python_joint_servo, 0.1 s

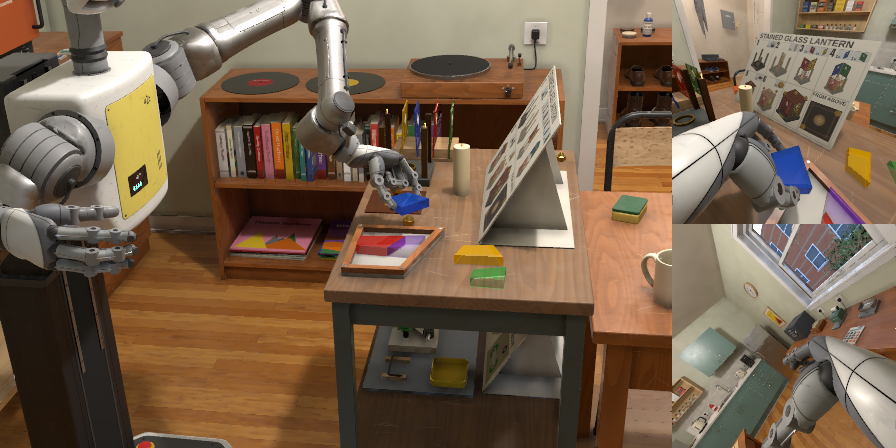R joints -30 33 81 139 -88 61 -102, 296 -466 344, 83 55 -10, 55 -83 -3, 104, tips 9 -10 133, 25 112 135, 7 113 135, -11 113 131. L joints 98 69 -115 130 -151 69 -8, 581 255 80, 50 -40 -77, -61 -79 2, 35, tips 13 -17 134, 16 -87 135, 7 -49 68, -11 -46 60. Torso joints 705. Base. Camera 820 -1453 827, -20 88 -42, 98 20 -5
right.servo_j([-0.530, 0.573, 1.407, 2.424, -1.531, 1.072, -1.787])
right.gripper.move(0.104)
right.move_thumb(0.009, -0.010, 0.133)
right.move_index(0.025, 0.112, 0.135)
right.move_middle(0.007, 0.113, 0.135)
right.move_ring(-0.011, 0.113, 0.131)
left.servo_j([1.707, 1.198, -2.001, 2.273, -2.643, 1.204, -0.134])
left.gripper.move(0.035)
left.move_thumb(0.013, -0.017, 0.134)
left.move_index(0.016, -0.087, 0.135)
left.move_middle(0.007, -0.049, 0.068)
left.move_ring(-0.011, -0.046, 0.060)
torso.move(0.705)
base.move(0.000, 0.000, 0.000)

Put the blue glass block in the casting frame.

right.servo_j([-0.531, 0.573, 1.407, 2.425, -1.531, 1.072, -1.787])
left.servo_j([1.724, 1.255, -2.035, 2.316, -2.728, 1.066, -0.207])
left.gripper.move(0.020)
left.move_thumb(0.015, -0.049, 0.126)
left.move_index(0.020, -0.054, 0.127)
left.move_ring(-0.011, -0.046, 0.061)
